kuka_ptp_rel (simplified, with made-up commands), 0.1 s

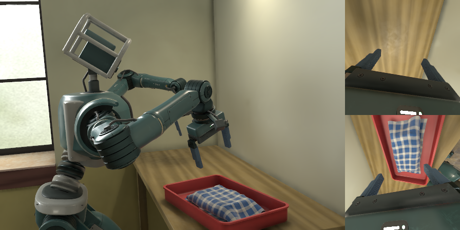R joints 117 90 -94 125 -74 87 -76, 361 -330 189, 27 26 -93, -87 -34 -35, 110. L joints 132 56 -125 114 -81 73 -48, 459 261 160, 27 0 -96, 95 -18 27, 110. Torso joints 259. Base. Camera 17 -1373 460, 21 97 -13, 98 -22 -5

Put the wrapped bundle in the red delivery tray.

R: PTP_REL {A1 0.08, A2 -0.02, A3 0.14, A4 -0.07, A5 0.13, A6 0.18, A7 0.00}
